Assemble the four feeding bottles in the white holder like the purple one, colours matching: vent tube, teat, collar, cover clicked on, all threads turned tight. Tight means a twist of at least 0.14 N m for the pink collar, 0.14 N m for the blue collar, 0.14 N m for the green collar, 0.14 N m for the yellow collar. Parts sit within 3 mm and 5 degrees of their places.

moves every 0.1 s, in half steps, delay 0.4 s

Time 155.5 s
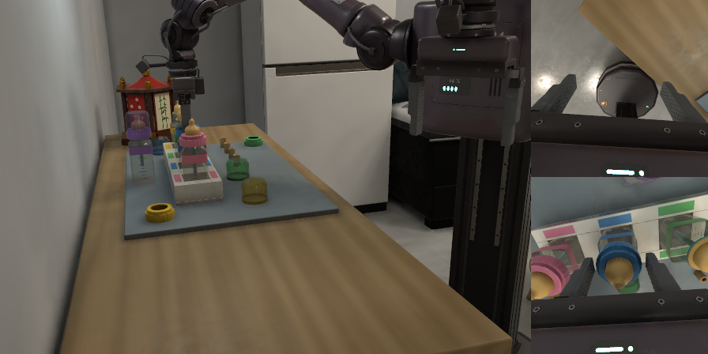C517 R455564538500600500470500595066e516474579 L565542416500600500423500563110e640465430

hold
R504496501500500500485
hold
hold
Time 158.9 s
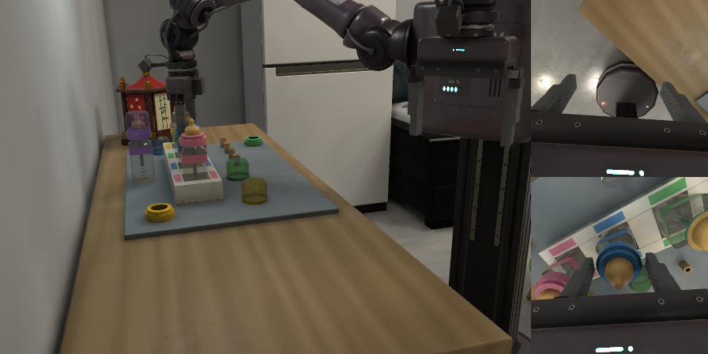C517 R455564538500600499498501600066e515477581 L565542416500600500423500563110e640465430

hold
R503498502502502501484
hold
R503498499500500500500
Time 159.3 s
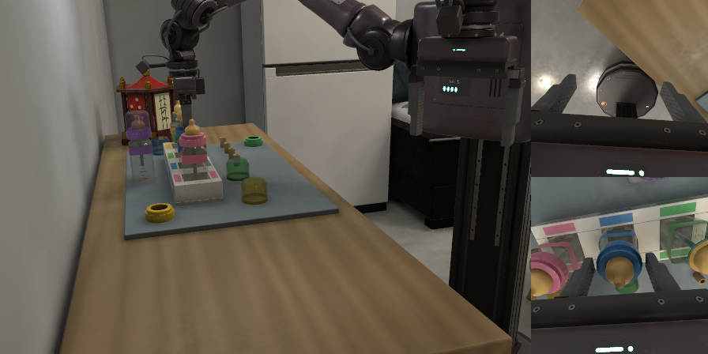C517 R455564538501600500482501598066e516476580 L565542416500600500423500563110e640465430

hold
R503498499500500500491
hold
R503498502499508502500
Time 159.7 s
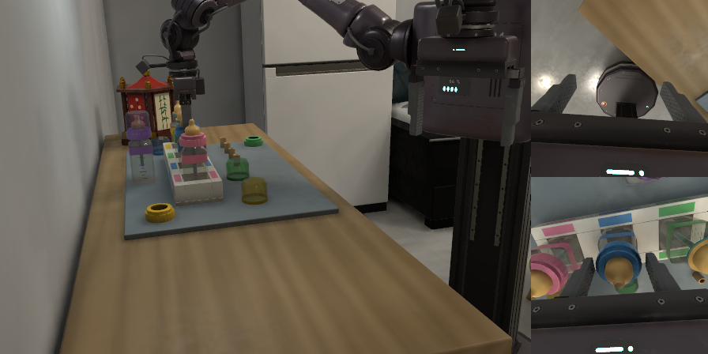C517 R455564538500600500483500599055e516476580 L565542416500600500423500563110e640465430

R503498502499526502500
R502496501498540499500
R502496501498538499500
R504498501500522500500
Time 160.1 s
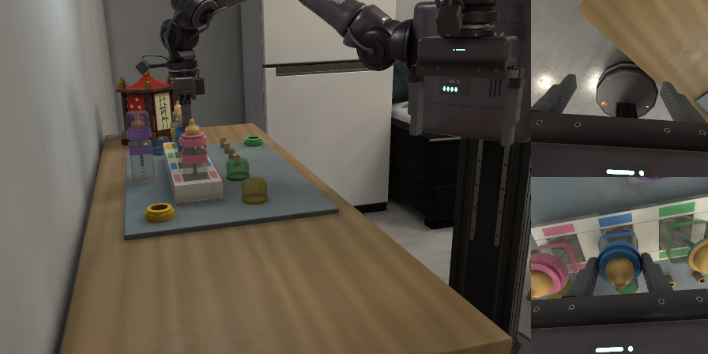C517 R455564538500600500484500599055e516476580 L565542416500600500423500563110e640465430

R504498501
R504498501500506500500
Re498494492
hold
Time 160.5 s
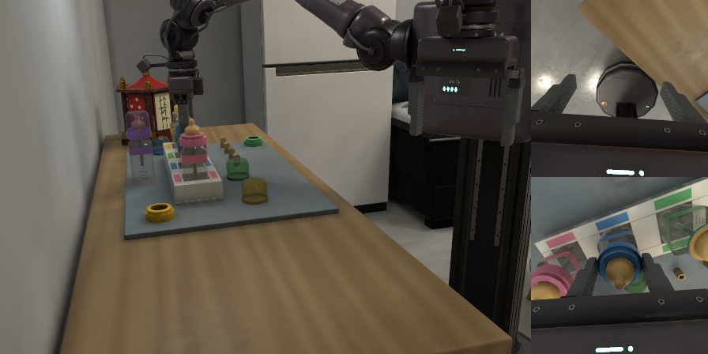C517 R455564538501600500504500600056e515477581 L565542416500600500423500563110e640465430

hold
R502498501500504500518
hold
hold
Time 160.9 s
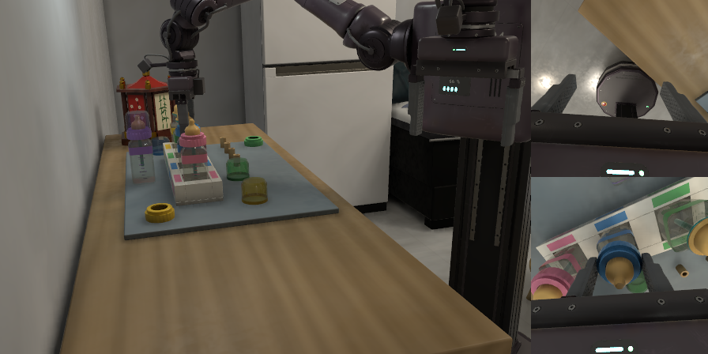C517 R455564538501600500505500600055e515476581 L565542416500600500423500563110e640465430

hold
hold
hold
hold
hold
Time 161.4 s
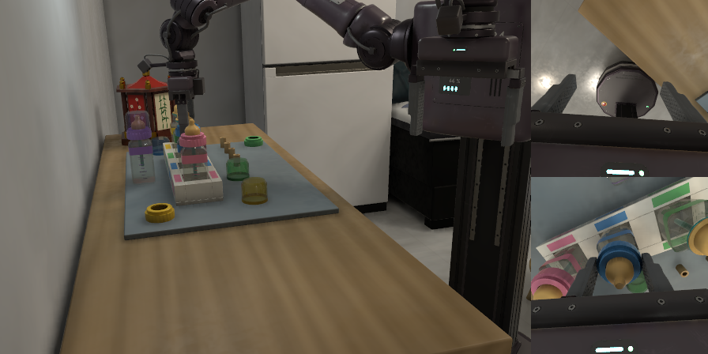C517 R455564538501600500506500600057e515476581 L565542416500600500423500563110e640465430

R504486501
R504460501
R502438497501496503500
R502428489501488503500
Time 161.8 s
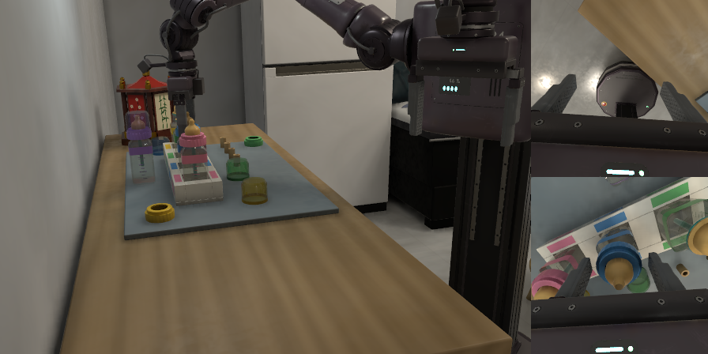C517 R455564538501600500507500600073e515477581 L565542416500600500423500563110e640465430

R501434477500476500500
R496452459500458500500
R492472447500444500500
R491488438500436500500
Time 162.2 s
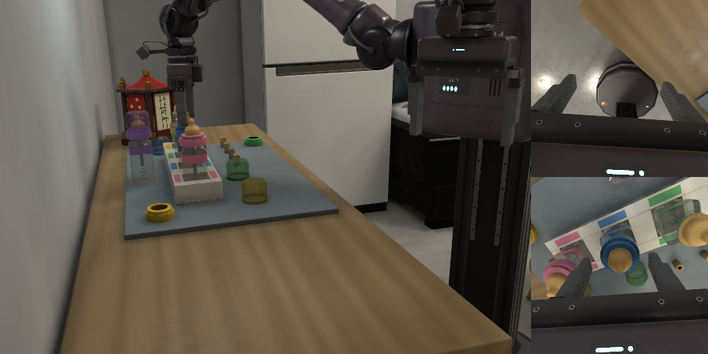C517 R455553537500600500503500600073e518471579 L565542416500600500423500563110e640465430

R494498433500432500500
R494508433500432500500e485504437
R493516435500432500500e476518446
R491528434499432502500e467528452
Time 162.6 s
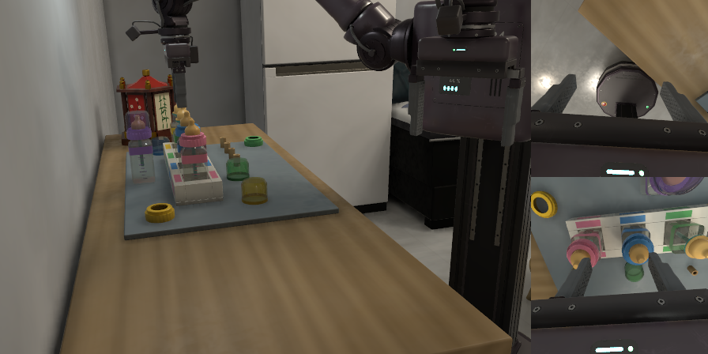C517 R453546526500600500464500593073e518466567 L565542416500600500423500563110e640465430

R491540434499432502500e467532452
R491556434500430500500e466542451
R492568432499430502500e466548446
R494576433499432502500e470550444
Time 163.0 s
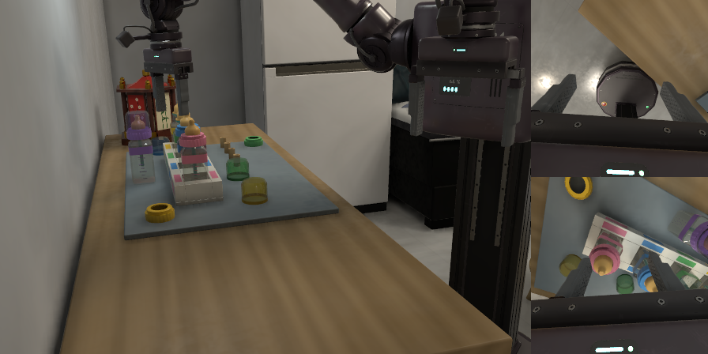C517 R450551509500600500418500557073e514469555 L565542416500600500423500563110e640465430

R493578435499434502500e476548438
R492576440499436502500e483546436
R496568449499446502500e484550441
R497556464499462502500e486546459
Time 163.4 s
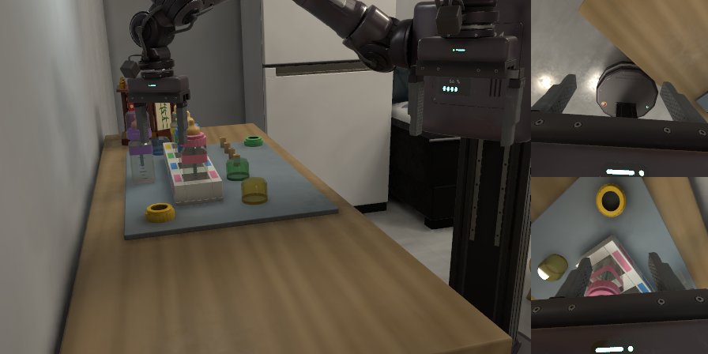C517 R448567494500600500400500508073e507478544 L565542416500600500423500563110e640465430

R499542480499478502500e488538475
R502518494
R502502501
hold
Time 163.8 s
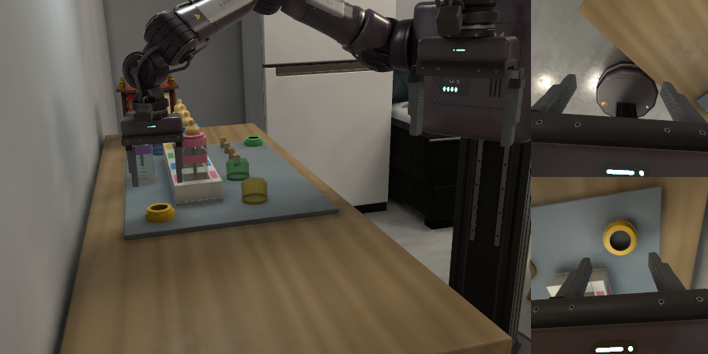C517 R447581484500600501403500474073e504488534 L565542415500600500423500563110e640465430

hold
R506506499500500500500
R507518497
R506530499
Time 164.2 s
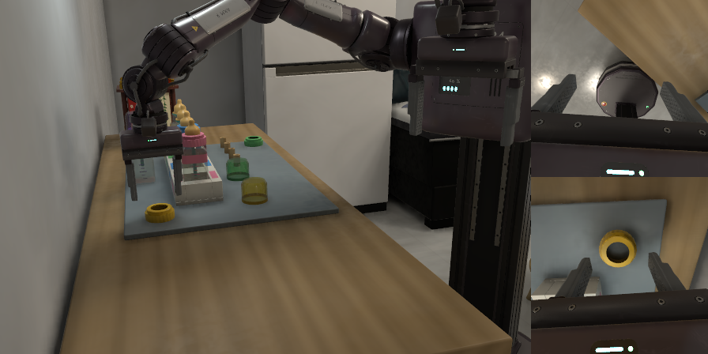C517 R446583483500600500404500471073e503490533 L565542416500600500423500563110e640465430

R504536501
R503530502
R503520499
R503508499
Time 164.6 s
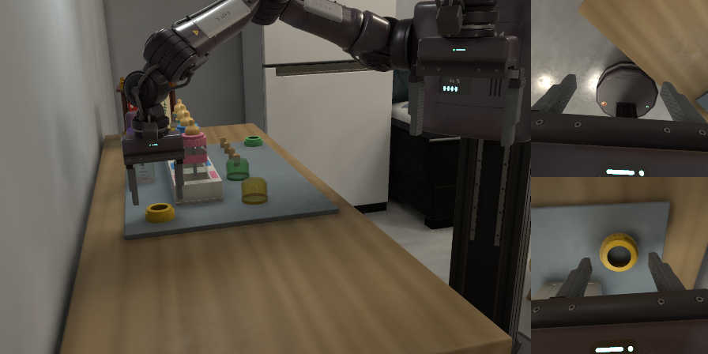C517 R447589483500600500404500471073e502492533 L565542416500600500423500563110e640465430

hold
hold
R503496502500500500478
hold
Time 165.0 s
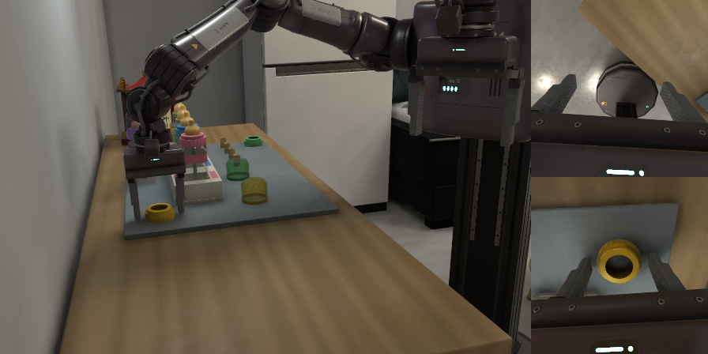C517 R447593483500600500404500471073e501494532 L565542416500600500423500563110e640465430

hold
hold
hold
hold
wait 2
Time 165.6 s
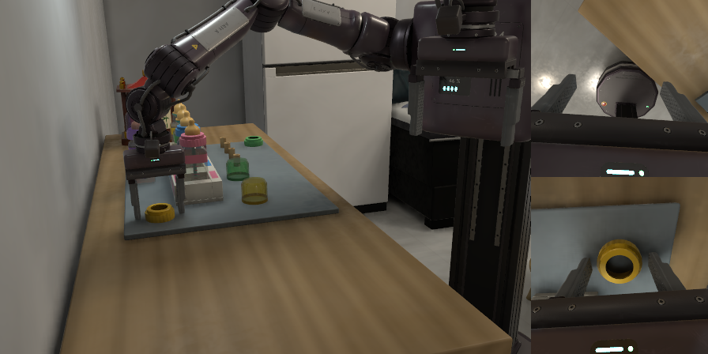C517 R447593483500600500404500471056e501494532 L565542416500600500423500563110e640465430

R503496499500500500494
R503480499
R503460502
R503444502
R503432502500498500500
R502424511500490500500e512472503
